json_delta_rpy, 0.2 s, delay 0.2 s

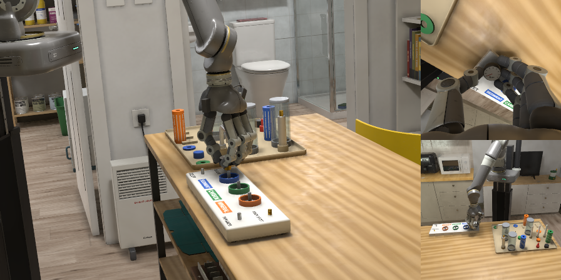R 576 -19 71, 2 -1 -100, 90 -43 2, 35, tips 0 -27 176, 30 21 177, 0 31 178, -30 19 177. Base. Camera 950 -1619 534, -24 94 -25, 97 23 -7

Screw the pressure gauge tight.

{"arm": {"position": {"x": 0.6, "y": 0.0, "z": 0.2}, "rotation": {"roll": 0.2, "pitch": 0.1, "yaw": -23.7}, "grip": 0.13, "thumb": {"thumb_x": 0.0, "thumb_y": 2.3, "thumb_z": -0.2}, "index": {"index_x": 0.0, "index_y": -1.0, "index_z": -0.5}, "middle": {"middle_x": 0.0, "middle_y": -1.7, "middle_z": 1.0}, "ring": {"ring_x": 0.0, "ring_y": -1.4, "ring_z": -0.1}}}
